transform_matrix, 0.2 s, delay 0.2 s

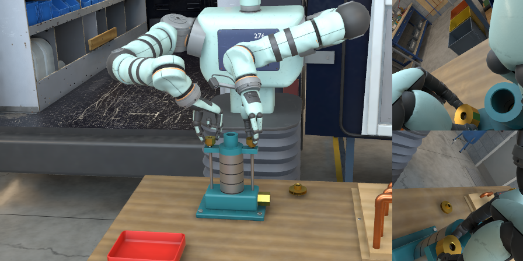R 504 -54 195, 0 0 -100, -47 88 0, 12, tips 14 23 104, 13 57 105, 6 38 52. L 504 51 195, 0 0 -100, -88 -47 0, 12, tips 12 -22 104, 12 -57 105, 5 -37 53. Base. Camera 1831 192 673, -93 -20 -32, -19 98 -4
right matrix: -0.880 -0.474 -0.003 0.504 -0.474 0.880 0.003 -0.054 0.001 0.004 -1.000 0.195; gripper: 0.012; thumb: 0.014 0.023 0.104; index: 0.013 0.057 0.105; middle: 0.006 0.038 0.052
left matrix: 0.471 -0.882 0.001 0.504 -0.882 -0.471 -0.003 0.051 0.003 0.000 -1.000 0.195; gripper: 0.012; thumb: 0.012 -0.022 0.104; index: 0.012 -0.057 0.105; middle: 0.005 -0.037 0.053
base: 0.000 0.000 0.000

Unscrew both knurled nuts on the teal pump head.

right matrix: -0.880 -0.474 -0.004 0.504 -0.474 0.880 0.004 -0.054 0.002 0.005 -1.000 0.195; gripper: 0.000; thumb: 0.012 0.037 0.100; index: 0.015 0.041 0.100; middle: 0.006 0.038 0.053
left matrix: 0.470 -0.883 0.000 0.504 -0.883 -0.470 0.000 0.051 0.000 0.000 -1.000 0.196; gripper: 0.000; thumb: 0.014 -0.038 0.100; index: 0.015 -0.042 0.101
